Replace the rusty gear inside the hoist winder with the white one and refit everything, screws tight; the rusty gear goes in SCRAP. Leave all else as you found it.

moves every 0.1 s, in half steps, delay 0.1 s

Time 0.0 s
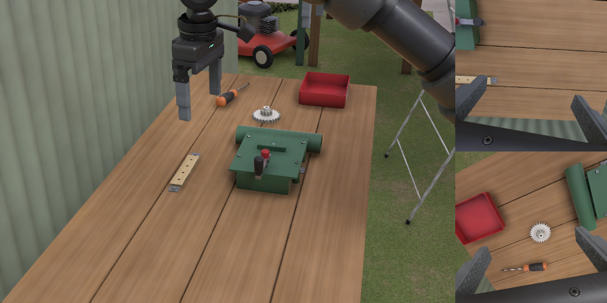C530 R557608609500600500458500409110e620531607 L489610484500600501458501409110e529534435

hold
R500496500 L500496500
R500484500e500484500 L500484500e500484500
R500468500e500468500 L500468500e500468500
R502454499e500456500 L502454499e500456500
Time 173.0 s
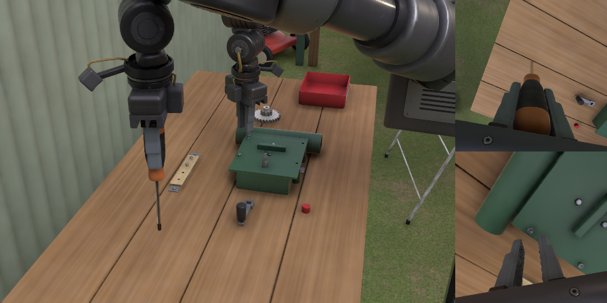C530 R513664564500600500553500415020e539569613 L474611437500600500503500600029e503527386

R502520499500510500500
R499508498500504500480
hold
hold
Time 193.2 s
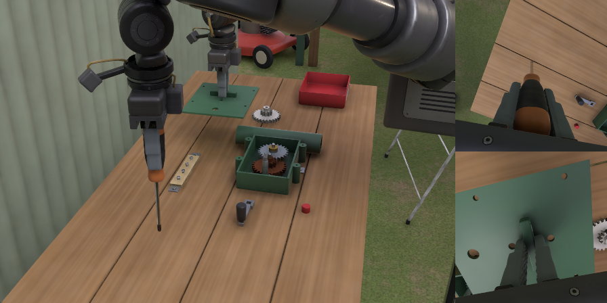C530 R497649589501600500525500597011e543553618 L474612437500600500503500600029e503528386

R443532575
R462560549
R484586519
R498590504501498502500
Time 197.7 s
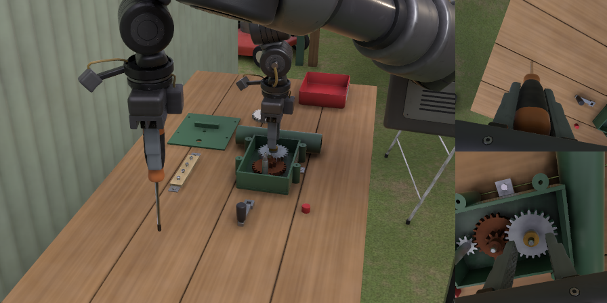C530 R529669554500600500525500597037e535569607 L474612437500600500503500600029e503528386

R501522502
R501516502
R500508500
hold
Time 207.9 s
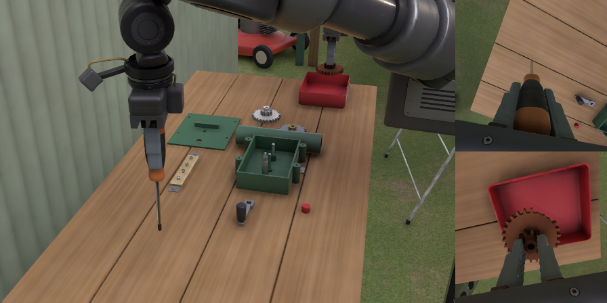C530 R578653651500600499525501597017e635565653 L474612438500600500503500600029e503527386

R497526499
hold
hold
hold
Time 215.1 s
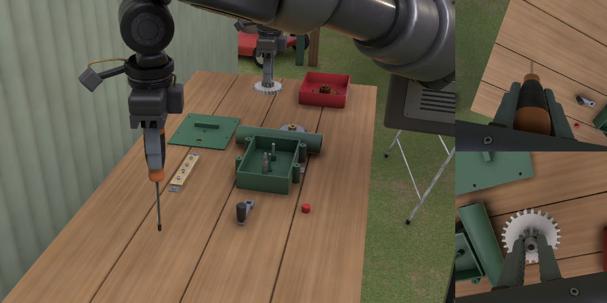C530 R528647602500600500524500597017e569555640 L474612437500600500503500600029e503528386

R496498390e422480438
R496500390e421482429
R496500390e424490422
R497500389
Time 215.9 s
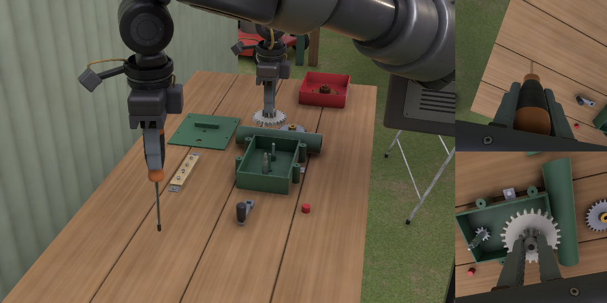C530 R526647555500600500524500597017e537553609 L474612437500600500503500600029e503528386

R497554441
R499552472
R500538493e493524485
R501524502e498512497
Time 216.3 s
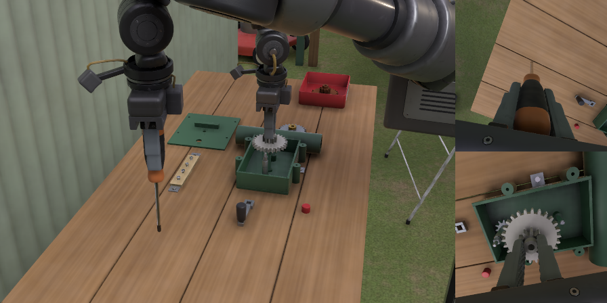C530 R526656542500600500524500597017e530561596 L474612437500600500503499600029e503528386

R501516502
R501516502
R500516500
hold
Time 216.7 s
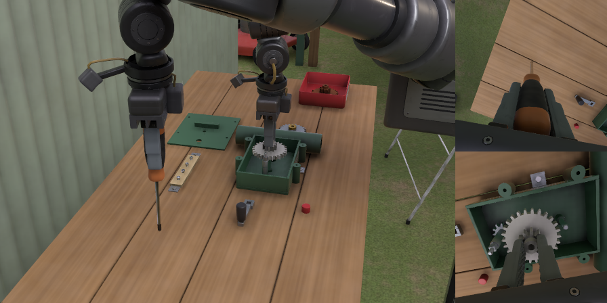C530 R526661542500600500524500597017e529564596 L474612437500600500503500600029e503528386

R500502500
hold
hold
R500516500
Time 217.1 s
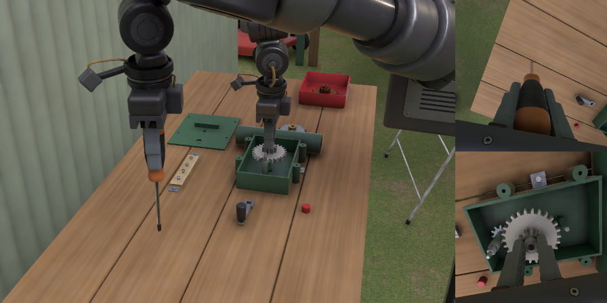C530 R525663542500600500524500597017e529565596 L474612437500600500503500600029e503528386

R500532500
R500534500
R500526500
R500518500
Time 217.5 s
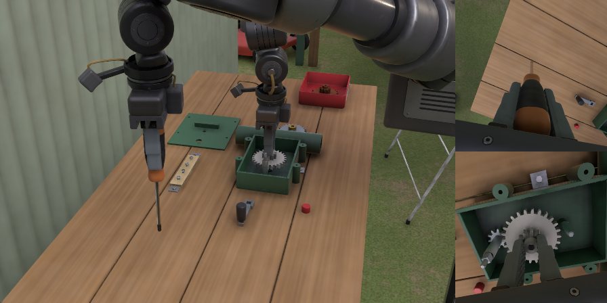C530 R525668542500600500524500597017e529570595 L474612437500600500503500600029e503528386

R500512500
R500506500
hold
hold
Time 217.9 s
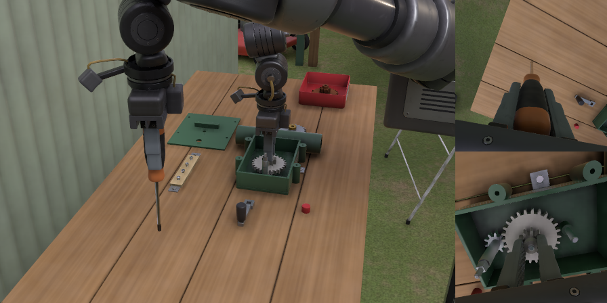C530 R525671542500600500524500597017e530572595 L474612437500600500503500600029e503528386

R500506500
R500510500
R500510500
R500506500500500500515
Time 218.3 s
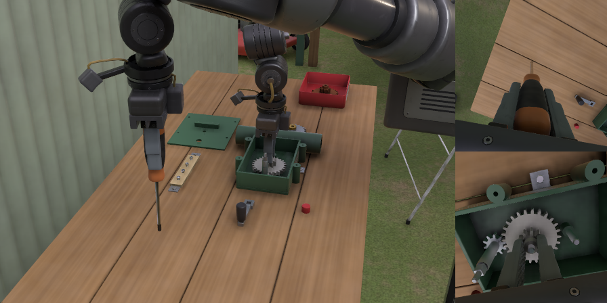C530 R525672542500600500524500597017e530573595 L474612437500600500503500600029e503528386

hold
hold
hold
hold
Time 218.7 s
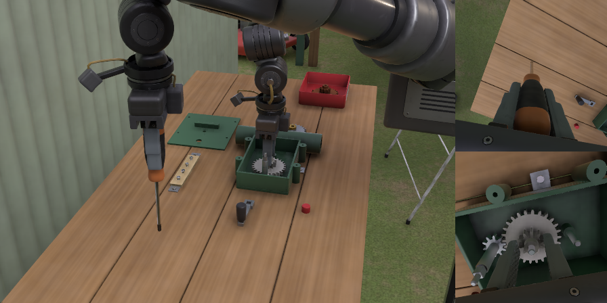C530 R525673542500600500524500597032e530574595 L474612437500600500503500600029e503528386

hold
R503476501
R503450501
R501426506
R506418517500500500506
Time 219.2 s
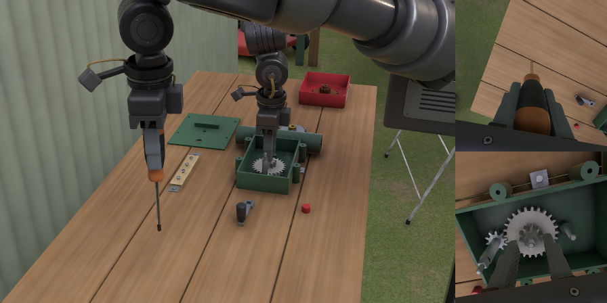C530 R526668542500600500524500597032e530570596 L474612437500600500503500600029e503528386

R518432548
R531458577e540454572
R535480596e551472583
R536492597
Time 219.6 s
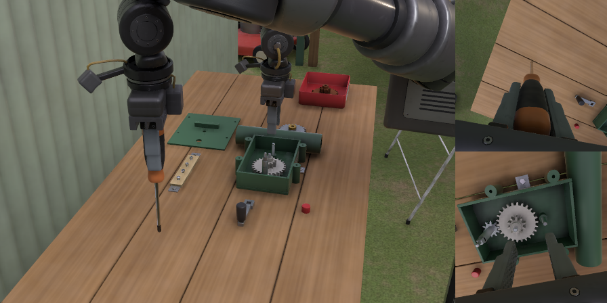C530 R529654551499600500524500597038e534558605 L474612437500600501503499600029e503528386

R536498597
R535500596
R535502596
R538508596502500499500
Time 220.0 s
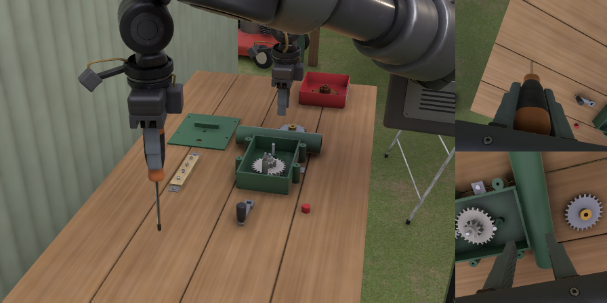C530 R536653572500600499524501597038e549557625 L474612437500600500503500600029e503528386

R536520593e584512568
R533534583e577520556
R520560556e546540533
R510580527
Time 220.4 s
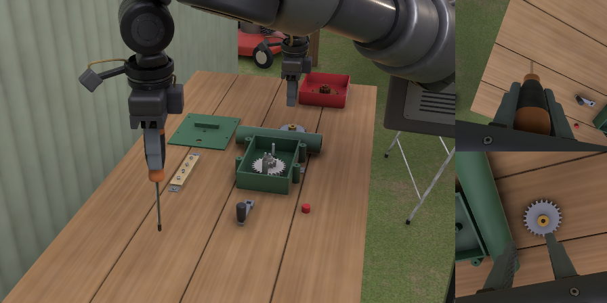C530 R543656589500600500524500597038e567560640 L474612437500600500503500600029e504528386

R501574506
R500554500
R500528500
hold
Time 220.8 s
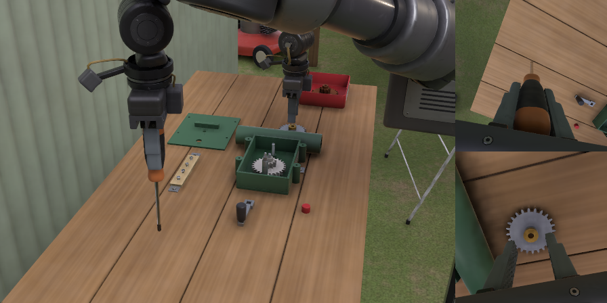C530 R545672594501600500524500597038e568570641 L474612437500600500503500600029e503528386

hold
hold
R499512498
R499524498
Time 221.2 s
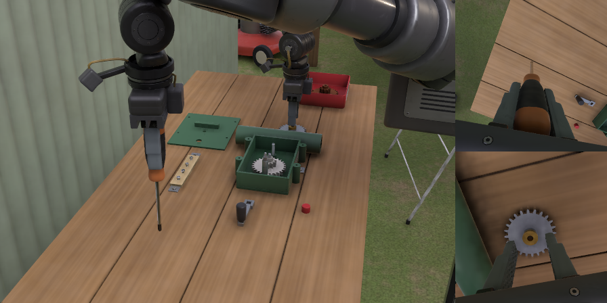C530 R545673594500600500524500597038e568571641 L474612437500600500503500600029e503528386

R500528500
R500524500
R500516500
R502508499
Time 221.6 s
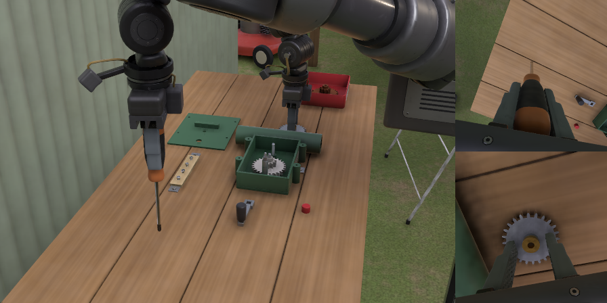C530 R545678594500600500524500597038e568575640 L474612437500600500503500600029e503528386

R502502499
hold
R500500500500502500462
hold
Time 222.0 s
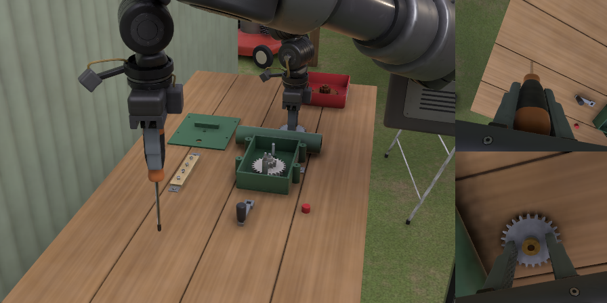C530 R545679594500600500525500597038e568576640 L474612437500600500503500600029e503528386

R500500500500500500500
hold
hold
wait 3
R500482500
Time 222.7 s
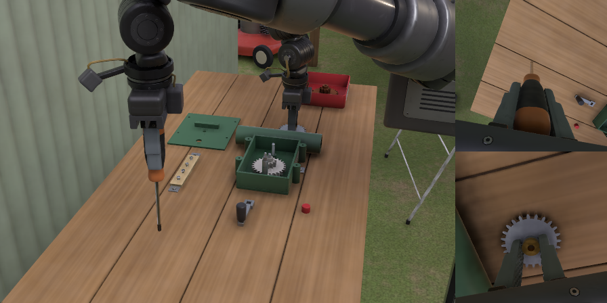C530 R545679594500600500525500597021e568576640 L474612437500600500503500600029e503528386

R500460500
R500436500e502450508
R500422496e500442504
R490422473e475444487
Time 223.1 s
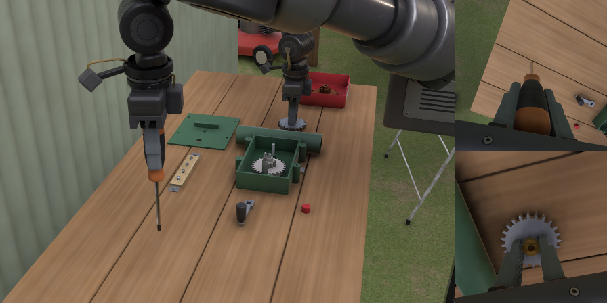C530 R545672594500600500525500597021e568570641 L474612438500600500503500600029e503528386

R478432445500502500500e448450466 Le498496501
R468458421e423468444
R462478408
R461492402499502498500
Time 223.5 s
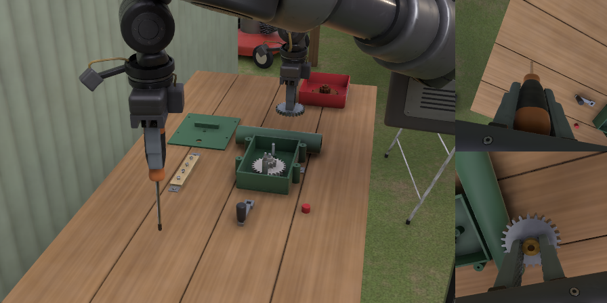C530 R541658584499600500526500597021e559561635 L474612438500600500503500600029e503527386

R461498402
R464506403500502500500
R465510409
R473522434e456518436
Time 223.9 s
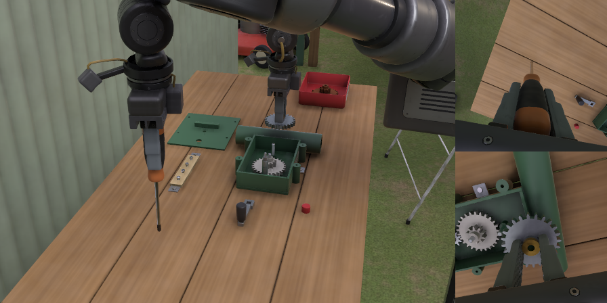C530 R533658564500600500527500596021e542561617 L474612437500600500503500600029e503528386

R486532466e477520467
R495530489498502501500
R500520500
R502516503
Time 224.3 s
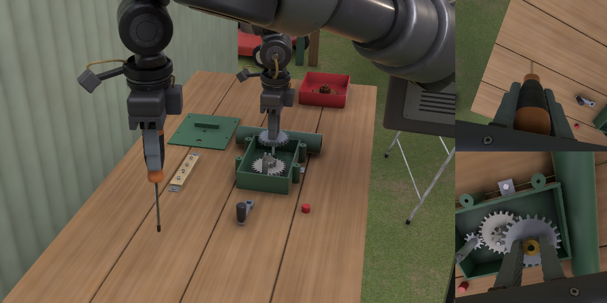C530 R529663554500600500528500596021e535566607 L474612437500600501503499600029e503528386

R501512502
hold
R500502500
hold
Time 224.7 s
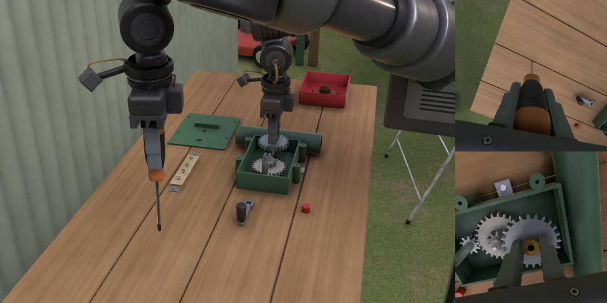C530 R529666554500600500528500596021e535568607 L474612437500600500503500600029e503528386

hold
R502510499
R502518499
R500518500
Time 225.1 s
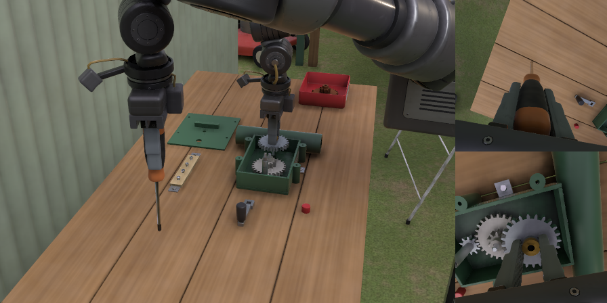C530 R529667554500600500528500596021e535569607 L474612437500600500503500600029e503528386

R500512500
R500508500
R501506502
R501504502
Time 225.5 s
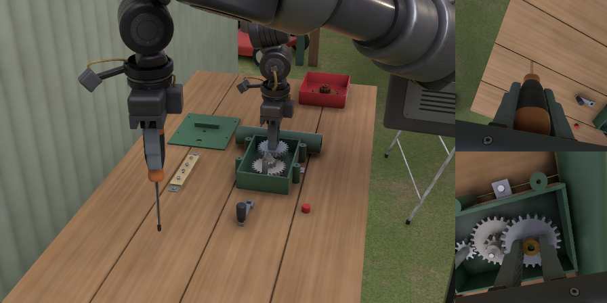C530 R529670554500600500528500596021e535572607 L474612437500600500503500600029e503528386

hold
hold
hold
R500506500
R500514500
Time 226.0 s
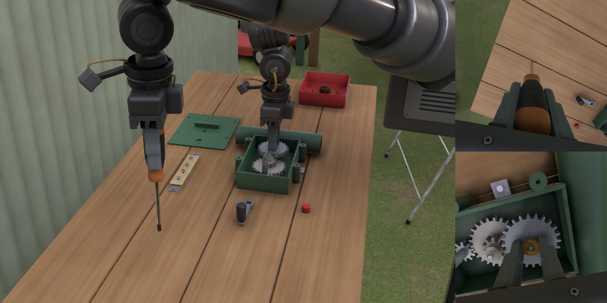C530 R529671554500600500528500596021e535572607 L474612437500600500503500600029e503528386

R500512500
R500508500500500500517
hold
hold
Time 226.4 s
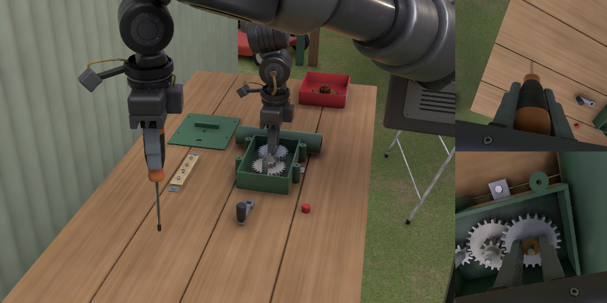C530 R529673554500600500528500596021e536574607 L474612437500600500503500600029e503528386

hold
hold
hold
R502474499
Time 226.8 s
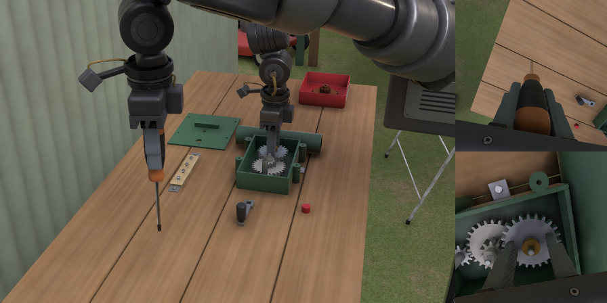C530 R529673554500600500528500596038e536574607 L474612437500600500503500600029e503528386

R498448504
R480436524500498500500
R460442546500498500492
R442464566
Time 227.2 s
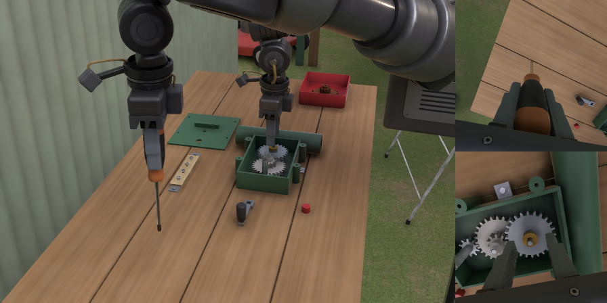C530 R527665556500600500528500596038e536567609 L474612437500600500503500600029e503528386

R431484578500498500500e526472538
R425496584
R423498585500498500500
R425502584
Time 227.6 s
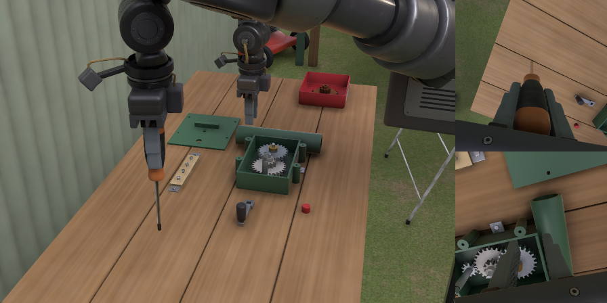C530 R516660569500600500527500596030e542561617 L474611437500600500503500600029e503527386

R424500582501498502500
R425504584501498502500
R428512582
R435532573500498500500
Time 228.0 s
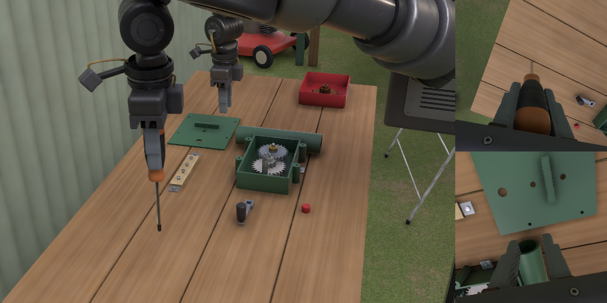C530 R497660589500600500525500597030e543561618 L474612437500600500503500600029e503527386

R445552560
R469560533501498502500
R490554511
R500534500
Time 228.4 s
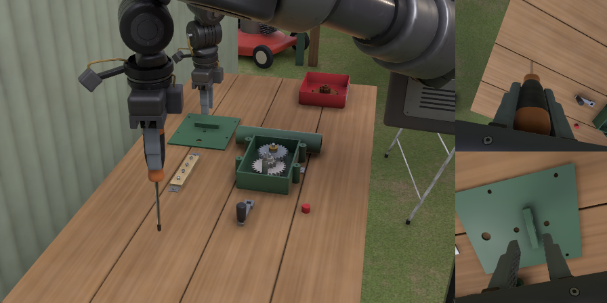C530 R486669602501600499524501597030e539569613 L474612437500600500503500600029e503527386

hold
hold
hold
R500512500
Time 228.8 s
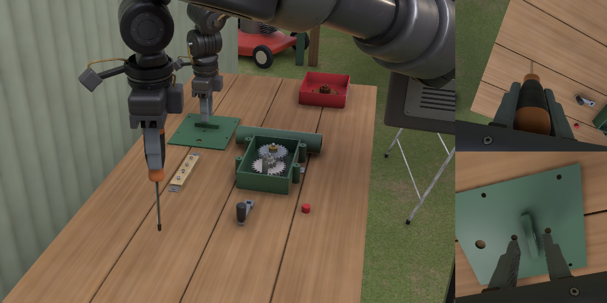C530 R486673602500600500524500597030e538572612 L474612437500600500503500600029e503527386

R500524500
R502530499
R502526499
R500516500
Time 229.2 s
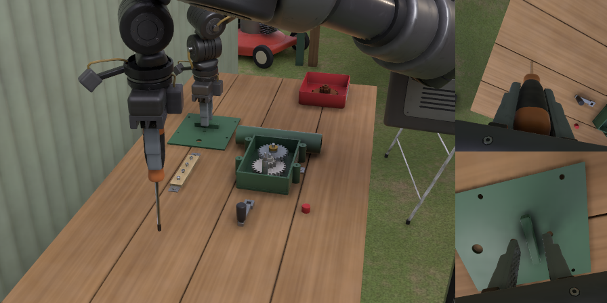C530 R486677602500600500524500597030e538575611 L474612437500600500503500600029e503527386

R500508500
hold
hold
R501500502500500500470
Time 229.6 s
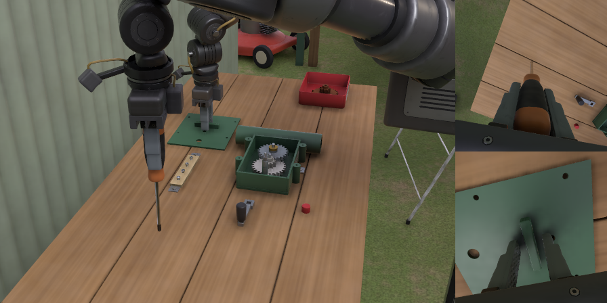C530 R486680602500600500524500597030e538577610 L474612437500600500503500600029e503527386

hold
hold
hold
hold
